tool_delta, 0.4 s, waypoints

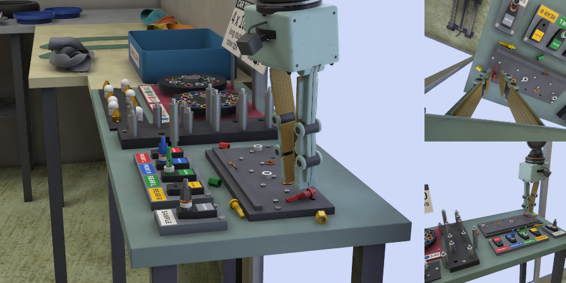R 127 346 986, 9 99 4, -46 0 89, 23. Camera 1208, 0 29 96, 100 0 0

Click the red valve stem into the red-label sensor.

R501500527499500499500
